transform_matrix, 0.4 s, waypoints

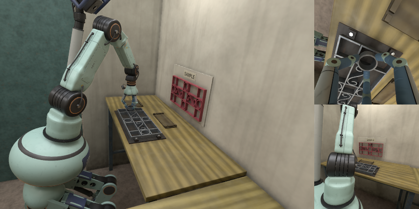R 261 353 52, 0 0 -100, 99 13 0, 42, tips 0 -27 146, 27 16 146, -25 15 146. Base. Camera 209 -833 507, 18 92 -34, 98 -17 8
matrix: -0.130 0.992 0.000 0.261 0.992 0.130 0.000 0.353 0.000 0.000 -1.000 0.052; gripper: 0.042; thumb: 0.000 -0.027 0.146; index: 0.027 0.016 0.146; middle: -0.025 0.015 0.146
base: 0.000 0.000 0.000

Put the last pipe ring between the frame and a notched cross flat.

matrix: -0.129 0.992 -0.007 0.260 0.992 0.129 -0.003 0.353 -0.003 -0.007 -1.000 0.044; gripper: 0.027; thumb: 0.000 -0.003 0.135; index: -0.005 -0.003 0.128; middle: 0.006 -0.003 0.127
base: -0.001 0.000 0.000
